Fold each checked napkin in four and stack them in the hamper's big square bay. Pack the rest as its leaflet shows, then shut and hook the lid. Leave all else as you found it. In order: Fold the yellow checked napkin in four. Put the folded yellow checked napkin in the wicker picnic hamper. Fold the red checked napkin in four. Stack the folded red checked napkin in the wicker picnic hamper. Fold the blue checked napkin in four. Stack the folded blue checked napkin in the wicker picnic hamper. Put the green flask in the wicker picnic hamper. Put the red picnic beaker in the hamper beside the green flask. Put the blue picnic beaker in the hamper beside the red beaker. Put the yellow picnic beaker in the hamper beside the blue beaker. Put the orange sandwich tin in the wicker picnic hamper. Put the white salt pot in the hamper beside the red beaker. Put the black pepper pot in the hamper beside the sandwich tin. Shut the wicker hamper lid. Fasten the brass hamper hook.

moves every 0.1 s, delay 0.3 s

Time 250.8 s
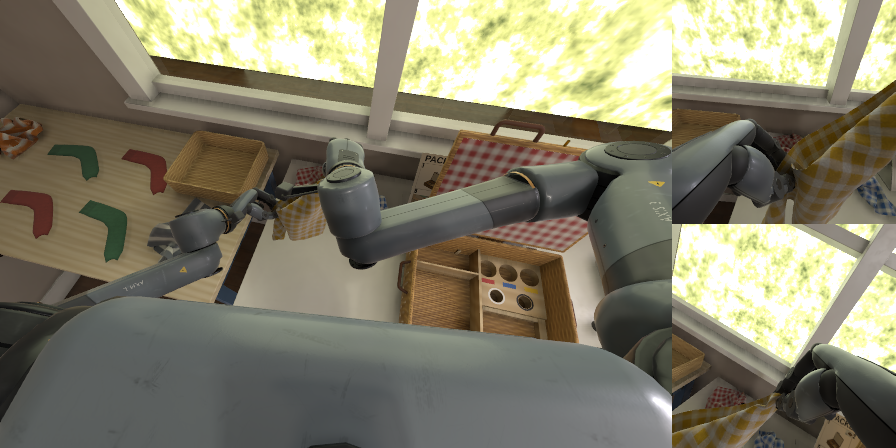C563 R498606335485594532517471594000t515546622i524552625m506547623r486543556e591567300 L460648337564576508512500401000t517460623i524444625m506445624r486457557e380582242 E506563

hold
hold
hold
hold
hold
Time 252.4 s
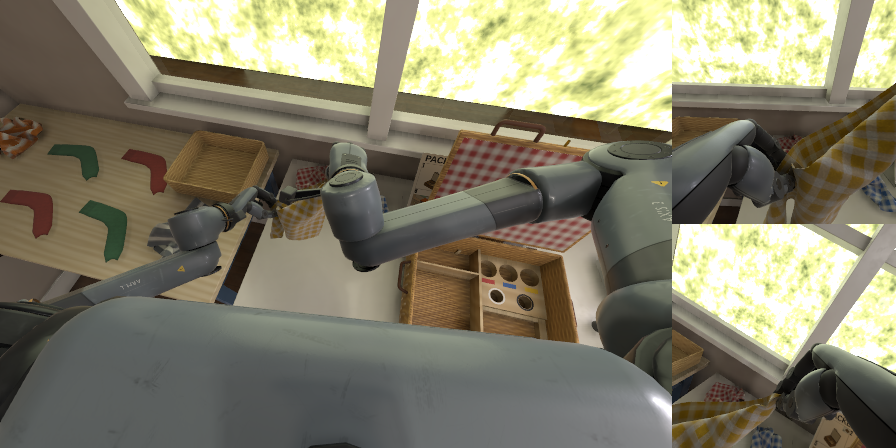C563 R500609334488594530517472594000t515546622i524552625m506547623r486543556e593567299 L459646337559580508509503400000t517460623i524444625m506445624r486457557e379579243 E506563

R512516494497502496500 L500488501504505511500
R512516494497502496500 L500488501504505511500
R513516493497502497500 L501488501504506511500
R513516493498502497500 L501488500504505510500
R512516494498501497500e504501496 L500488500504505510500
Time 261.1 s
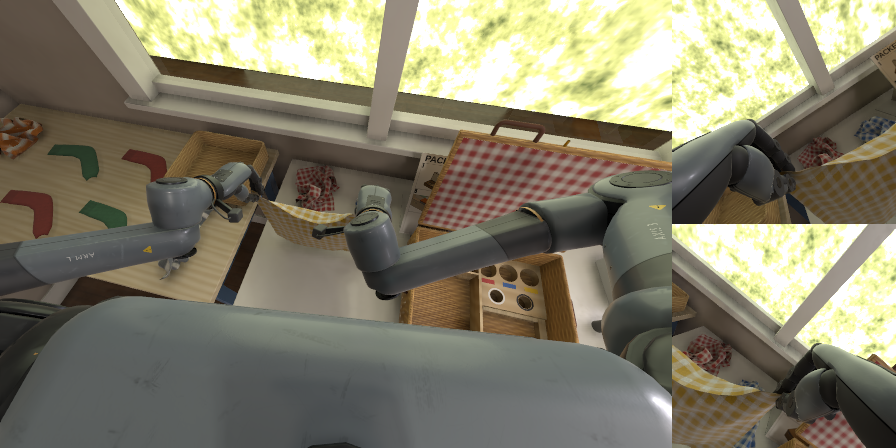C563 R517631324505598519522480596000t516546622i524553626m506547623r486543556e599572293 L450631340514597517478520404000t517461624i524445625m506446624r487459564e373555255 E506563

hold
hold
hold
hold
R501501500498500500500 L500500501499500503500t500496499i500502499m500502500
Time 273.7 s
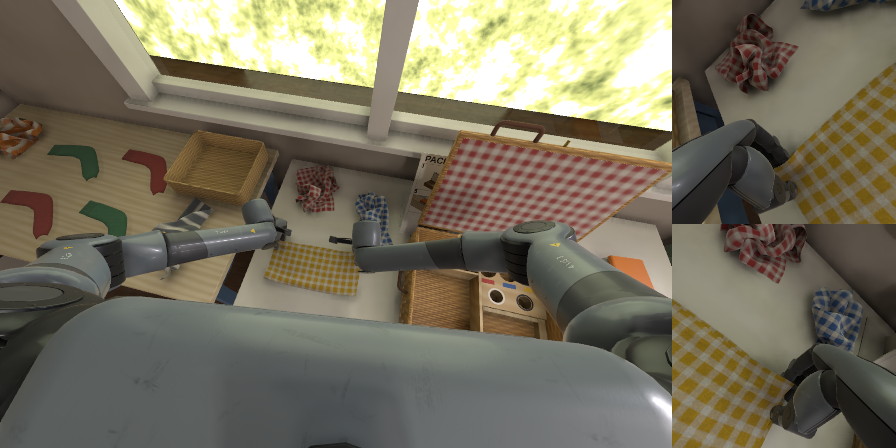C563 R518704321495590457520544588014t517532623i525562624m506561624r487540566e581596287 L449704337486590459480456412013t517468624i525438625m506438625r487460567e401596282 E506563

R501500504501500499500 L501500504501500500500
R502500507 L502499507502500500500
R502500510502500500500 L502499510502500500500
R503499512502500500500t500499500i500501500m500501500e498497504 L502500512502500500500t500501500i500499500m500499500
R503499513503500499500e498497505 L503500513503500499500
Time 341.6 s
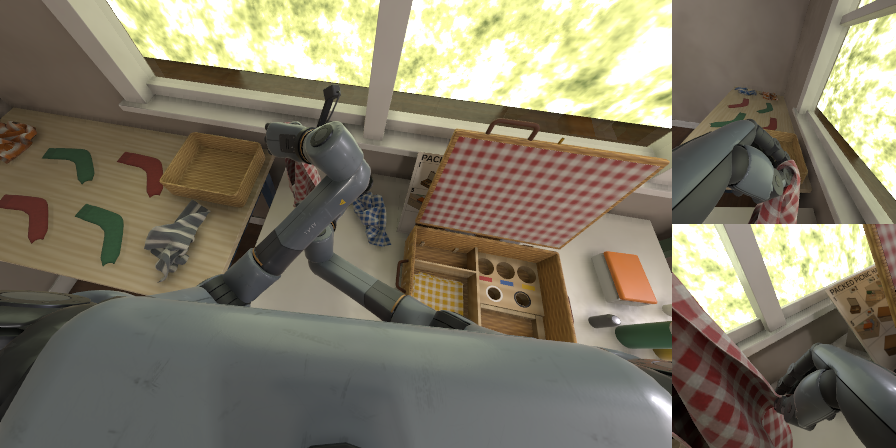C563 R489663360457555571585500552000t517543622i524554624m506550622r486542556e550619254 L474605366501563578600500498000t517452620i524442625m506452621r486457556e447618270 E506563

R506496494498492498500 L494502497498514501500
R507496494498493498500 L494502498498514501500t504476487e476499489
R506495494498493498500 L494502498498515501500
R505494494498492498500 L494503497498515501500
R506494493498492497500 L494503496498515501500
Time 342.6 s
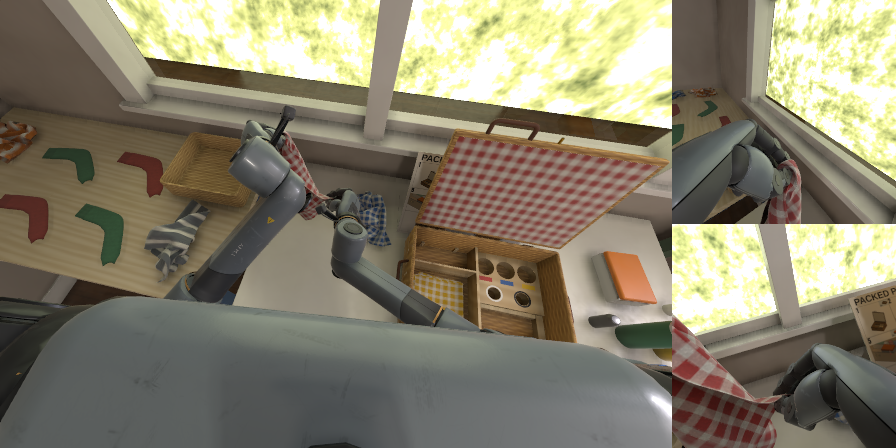C563 R495658352443565549565499576000t517543622i524554624m506549622r486542556e568620247 L468608362540570559582501443000t517452620i524442625m506452622r486457556e423618256 E506563

R506493494498493497500 L494503496498514502500
R506493493498494495500 L494503496498513504500
R506492493497494494500 L495503496498512505500
R506492493497494493500 L495504496498512506500
R506492493498494493500 L495505496499512507500
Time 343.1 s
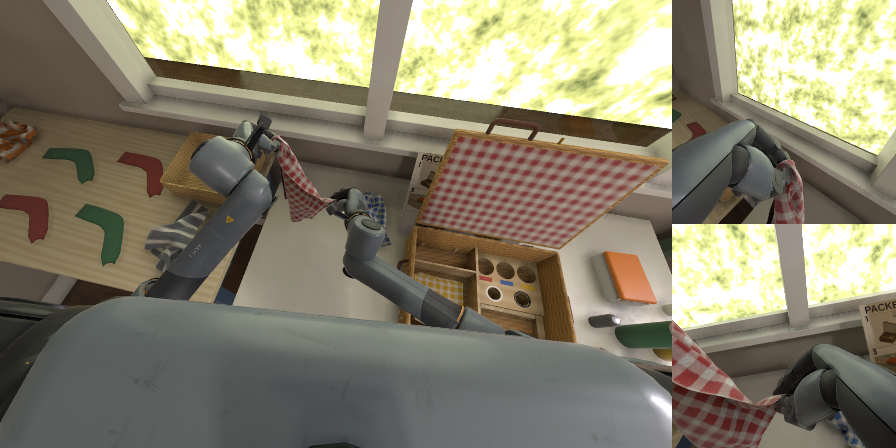C563 R499655348440570538553499585000t517543622i524554624m506549622r486542556e577618247 L465610360552574543563501423000t517451620i524442625m506451622r486457556e410613251 E506563

R506492493498495493500 L496505495499512507500
R507491492498495492500 L496504495498512506500
R507490492498495492500m500489494 L495505495498512506500e481484500
R507490493498495493500 L495506494499512507500e481483500
R506490493498494493500 L495506494499512507500
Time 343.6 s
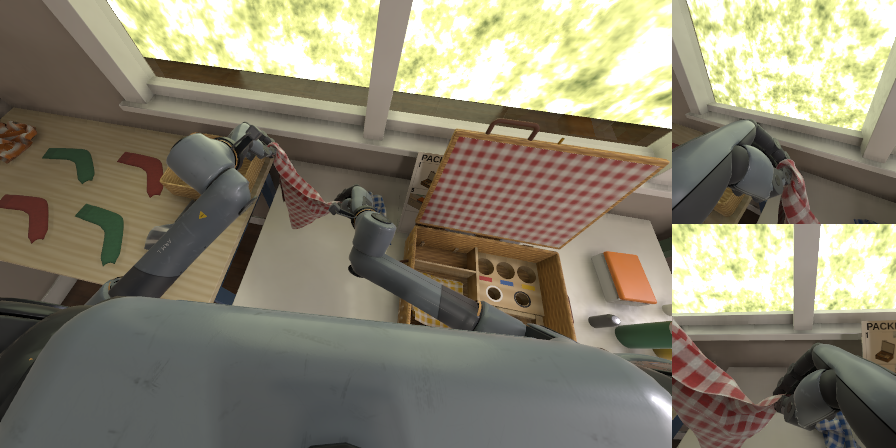C563 R502651344446579529544497590000t517543621i524554624m506549622r486542556e585615249 L463613357551581529544505410000t517451620i524442625m506451622r486457556e401607250 E506563

R506490492497494493500e513491509 L495507494498512506500
R506490492497495493500e512491509 L496507494498512506500
R506489492498495493500 L496507493499511506500
R506489492498494493500 L495507493499511507500
R506489491498495492500 L495507492498512507500
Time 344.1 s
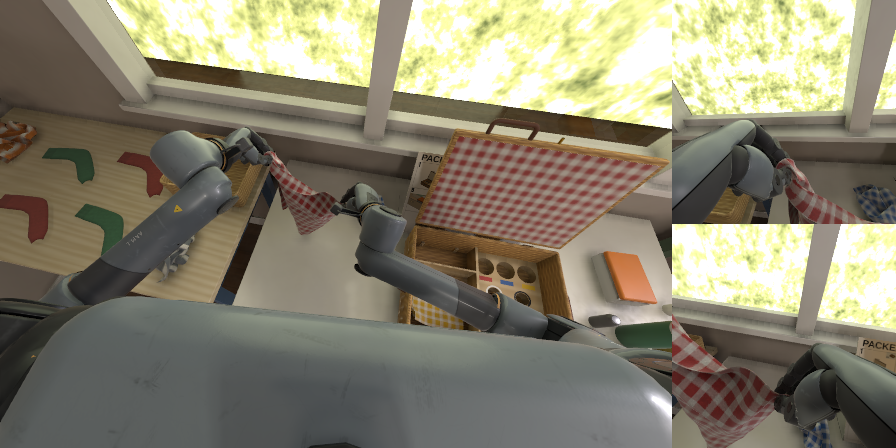C563 R506645339455587520534495594000t517543621i524554624m506548622r486542556e591611252 L460617353546588515521506402000t517451620i524442625m506451622r486457556e391598250 E506563

R505489491498497490500 L495508492499510509500
R504488491498498488500 L496509491502508512500
R503487491498499487500 L496509490503507513500
R503487491498500487500 L496509489503507513500
R503487490498499487500 L496511488502507512500
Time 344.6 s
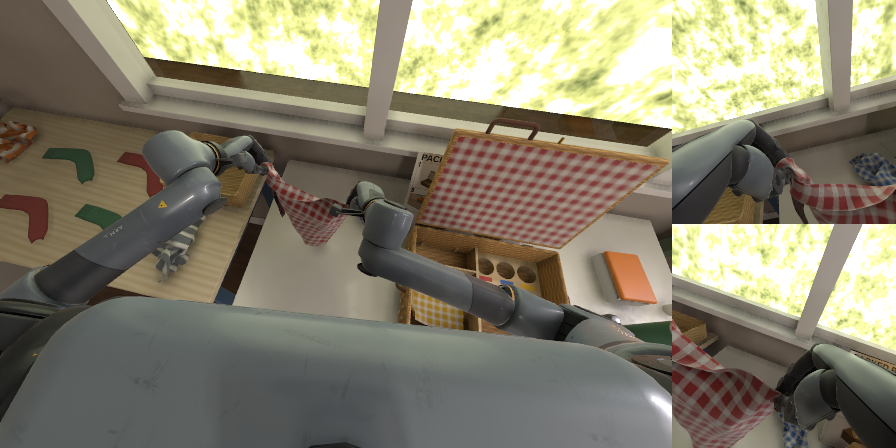C563 R510640335467593514526494596000t517543621i524554624m506548622r486542556e595607256 L457620350536593506502506400000t517451620i524442625m506451622r486457556e385589250 E506563

R503486490499499486500e494497517 L496512487502507512500
R503486490499499486500 L496512487503507513500
R503487492498499488500 L496511488503507512500
R502492495498500493500 L497507493501505507500
L499502497500502503500
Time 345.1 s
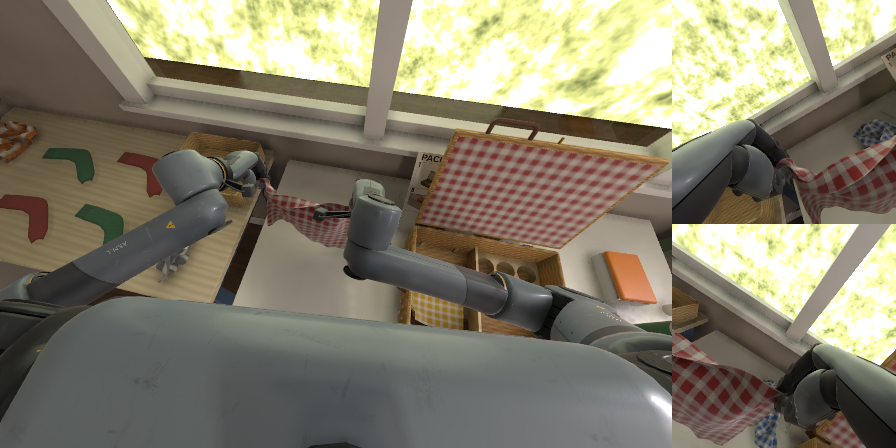C563 R513632329493599511522490597000t517543621i524554624m506548621r486542556e592606263 L454627343511599508485510402000t517450620i524442625m506451622r486457556e382585249 E506563

R500500500500500499500
R500500500
hold
hold
hold
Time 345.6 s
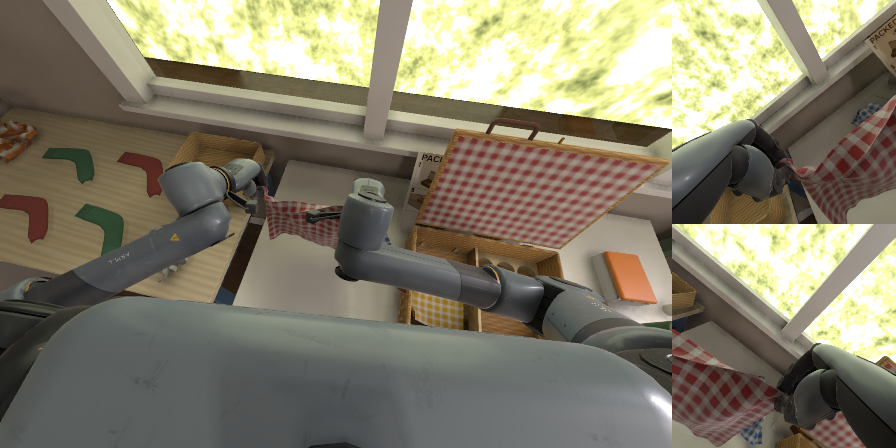C563 R514629327502600510521490597000t517543621i524554624m506547621r486542556e590606267 L452630340502600510479510403000t517450620i524442625m506451622r486457556e381584248 E506563

hold
hold
hold
hold
L500500500
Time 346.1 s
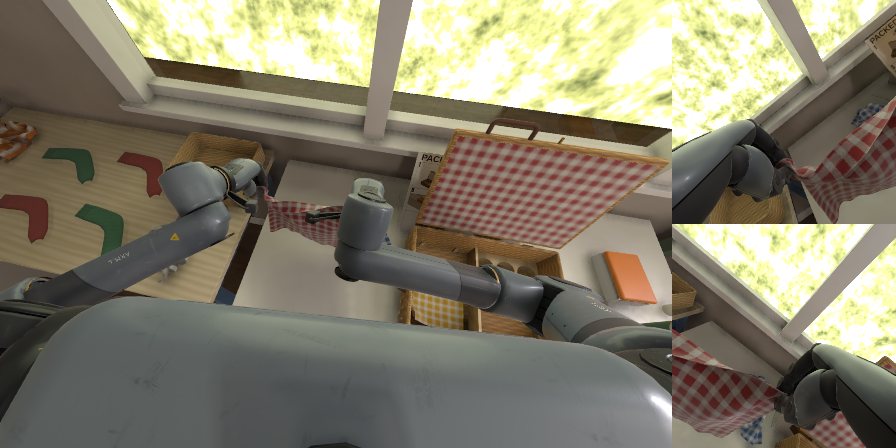C563 R514629327502599510521490597000t517543621i524554624m506547621r486542556e590606267 L452630340502600510479510403000t517450620i524442625m506451622r486457556e381584248 E506563

hold
hold
hold
hold
hold
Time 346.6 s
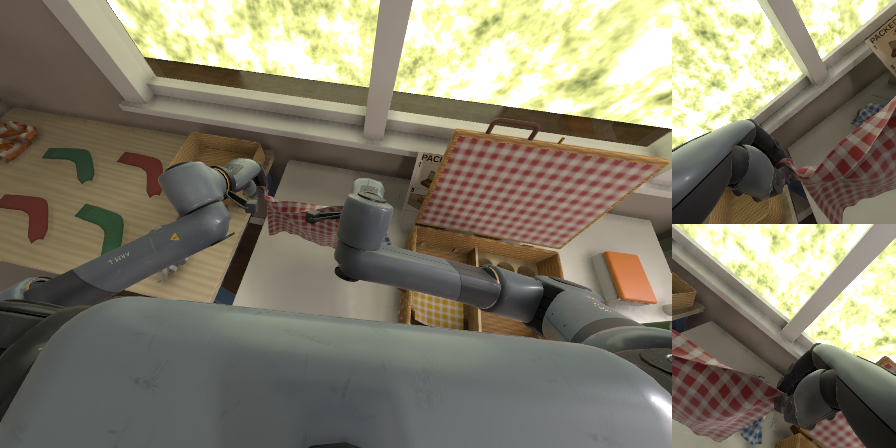C563 R514629327502600510521490597000t517543621i524554624m506547621r486542556e590606267 L452630340502600510479510403000t517450620i524442625m506451622r486457556e381584248 E506563

hold
hold
hold
hold
hold
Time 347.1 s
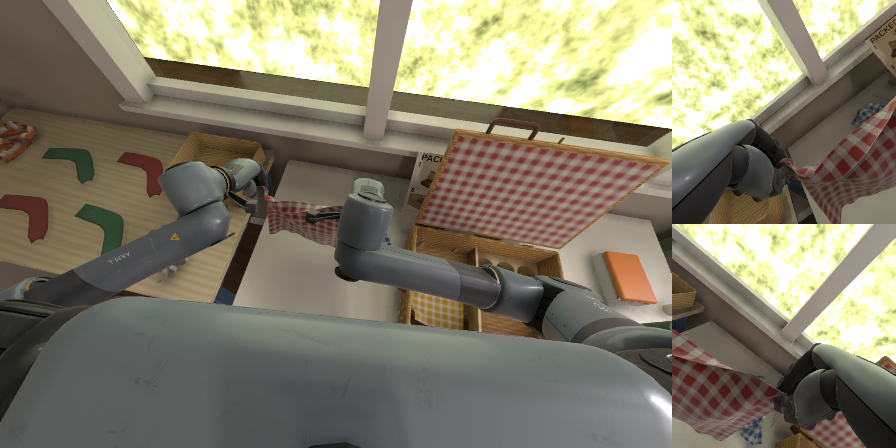C563 R514629327502600510521490597000t517543621i524554624m506547621r486542556e590606267 L452630340502600510479510403000t517450620i524442625m506451622r486457556e381584248 E506563

hold
hold
hold
hold
hold
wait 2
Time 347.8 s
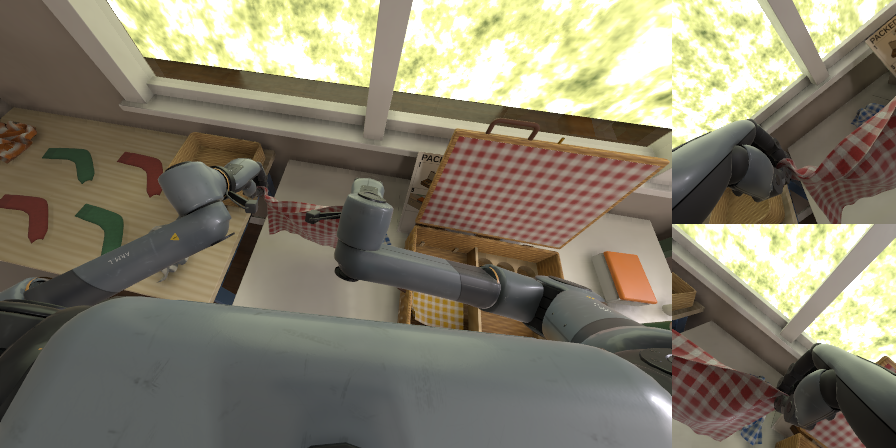C563 R514629327502599510521490597000t517543621i524554624m506547621r486542556e590606267 L452630340502600510479510403000t517450620i524442625m506451622r486457556e381584248 E506563

hold
R494486506502502506500 L500507504498500494500
R488473511504504513500 L501513507496501488500
R486469513504505515500 L502516509495501486500
R487471514504505514500e491502505 L502517509495501485500
R487474514505505514500i499482492e492501505 L503518509495501485500
R487476514505505515500e491503503 L505519509495501486500
R488477515505505514500m500490494 L509523509495500486500
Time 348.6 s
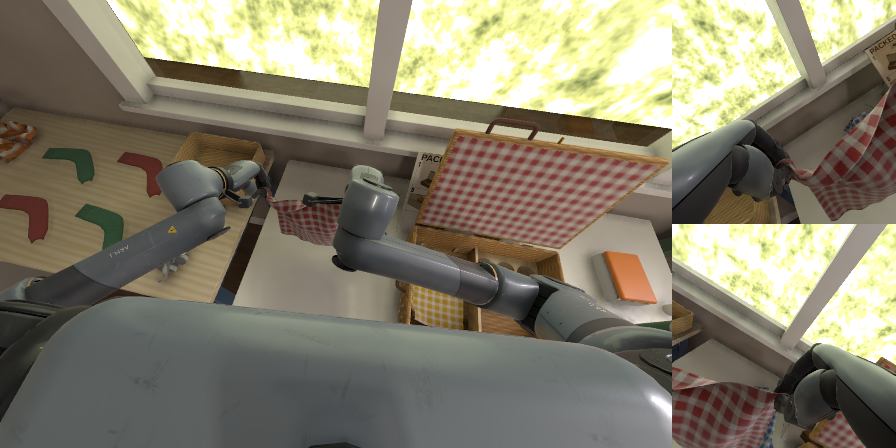C563 R509620331488598514527490596000t517543621i524554624m506547621r486542556e586608268 L453634342516599504479508402000t517450620i524442625m506451622r486457556e381584247 E506563

R486478516505505512500 L513526509495498485500
R486480518506505512500 L516529509495498485500
R486482518506505512500 L517530508495498485500
R490486513506505512500t504527486 L515525506495498486500
R494490508506505511500 L511518504496498487500t504479488i498520492m500510494
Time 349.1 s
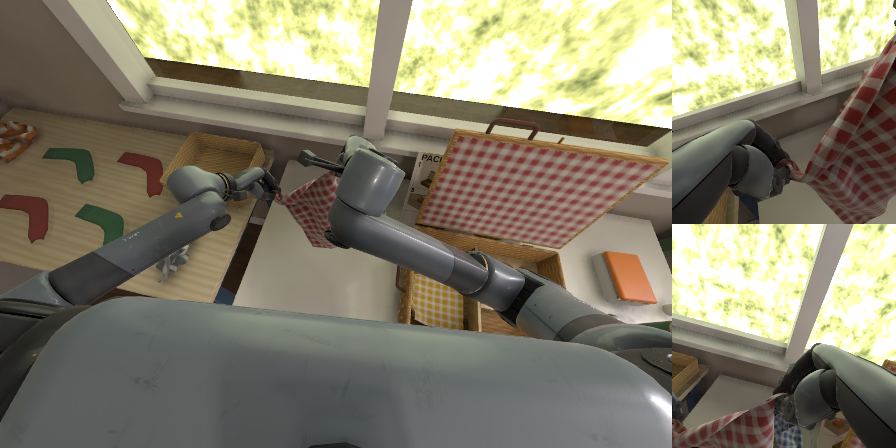C563 R501607340465590525539490591000t517544621i524554625m506547622r486542556e580609271 L458646347543590495481504402000t517450620i524443625m506451622r486457556e384588251 E506563

R498494504504503507500i498481492 L505510502498498492500t503489494i499512495m500503497r500501502
L501504500499499497500t500510501i500497499m500489501r500501505
R500498499t504528485 Lt500524503i501489500m500485501r500503507
Rm500489493 Lt500528504i501487500m500479503r500502507
Lt499524503i501489500m500484502r500501505
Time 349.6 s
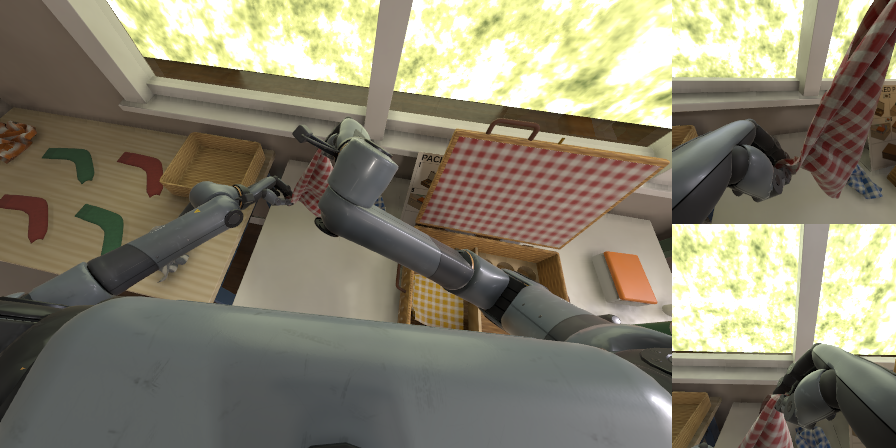C563 R496600346452580536549490587000t517544622i524555625m506547622r486542556e576611270 L466657350564576490484500401000t517451620i524443625m506451622r486458557e388593256 E506563

Ri498480491 Lt500509501i500495500m500492501r500500503
Lt500501500i500499500m500499500
Lt500498500
hold
hold
